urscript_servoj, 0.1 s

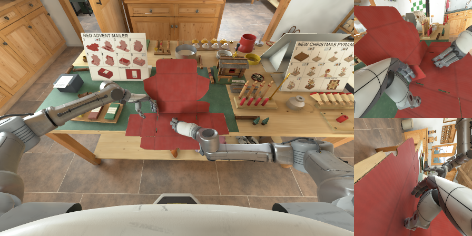R joints 34 41 -83 108 -30 -39 28, 543 -33 777, 76 -4 -65, 14 98 10, 68, tips 12 9 134, 23 93 135, 6 94 135, -11 94 131. L joints 41 52 -54 100 86 -47 0, 595 158 815, -28 -27 -92, -67 74 -1, 52, tips 13 -18 134, 25 -89 135, 6 -84 135, -11 -84 131. Torso joints 739. Base. Head 0 54. Camera 124 2 1428, 58 0 -81, 0 -100 0
servoj([0.5905, 0.7179, -1.4539, 1.8766, -0.5263, -0.6855, 0.4944]) # right
rq_move(88) # right
set_thumb([0.012, 0.009, 0.134]) # right
set_index([0.023, 0.093, 0.135]) # right
set_middle([0.006, 0.094, 0.135]) # right
set_ring([-0.011, 0.094, 0.131]) # right
servoj([0.7083, 0.9024, -0.9382, 1.7518, 1.4934, -0.8235, 0.0050]) # left
rq_move(126) # left
set_thumb([0.013, -0.018, 0.134]) # left
set_index([0.025, -0.089, 0.135]) # left
set_middle([0.006, -0.084, 0.135]) # left
set_ring([-0.011, -0.084, 0.131]) # left
set_torso([0.739])
set_base([0.000, 0.000, 0.0000])
set_head([0.0002, 0.9491])

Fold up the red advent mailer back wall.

servoj([0.5635, 0.7115, -1.4331, 1.8425, -0.5520, -0.6431, 0.5261]) # right
set_thumb([0.012, 0.010, 0.135]) # right
set_index([0.024, 0.093, 0.135]) # right
set_middle([0.006, 0.093, 0.135]) # right
servoj([0.7546, 0.8848, -0.9714, 1.7615, 1.4641, -0.8701, -0.0930]) # left
rq_move(125) # left
set_index([0.026, -0.089, 0.135]) # left
set_middle([0.006, -0.083, 0.135]) # left
set_ring([-0.011, -0.085, 0.131]) # left
set_torso([0.738])
set_base([0.000, 0.000, -0.0002])
